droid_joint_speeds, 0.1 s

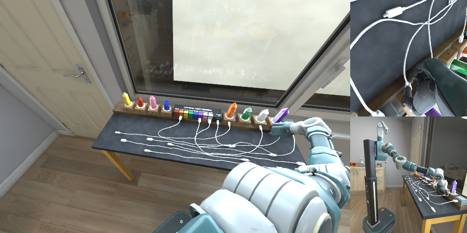R joints -36 52 60 44 88 -60 -154, 126 -825 53, 22 -73 -64, 58 63 -51, 1, tips 18 36 106, 19 58 108, 7 45 63, -10 42 56, -22 42 51. Torso joints 774. Base. Head -35 48. Camera 113 -52 694, 55 -38 -74, -57 -82 0

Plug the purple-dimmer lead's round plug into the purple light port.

[0.10, 0.10, -0.05, -0.17, 0.03, -0.07, -0.14, 1.00, 0.000, 0.000, 0.000, 0.000, 0.000, 0.000, 0.000, 0.000, 0.000, 0.000, 0.000, 0.000, 0.000, 0.000, 0.000, 0.000, -0.001, 0.001, -0.01, 0.00, 0.00]
